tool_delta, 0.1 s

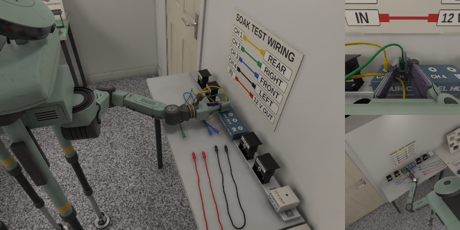R 232 677 835, 96 -1 26, 26 0 -96, 10. Base. Camera 756, 0 66 75, 100 1 0

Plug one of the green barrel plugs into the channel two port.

R496500500500499500491 B500500500
